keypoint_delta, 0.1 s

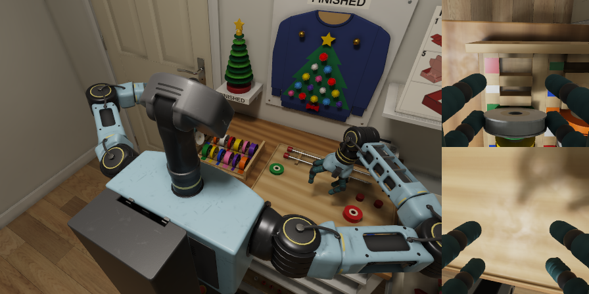R 316 691 584, -22 97 13, 85 26 -47, 56, tips 19 -36 131, 19 36 131, -19 35 131, -19 -36 131. L -138 695 864, -9 100 5, 48 0 88, 48, tips 19 32 131, 19 -32 131, -19 -34 131, -19 34 131. Base. Camera 802, -3 66 75, 100 4 0

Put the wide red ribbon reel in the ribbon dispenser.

R543510471522516485533496479t499500500i500500500m500501500r500500500 L497504501498500507494500499t500500500i500499500m500516497r500485497 B500500500
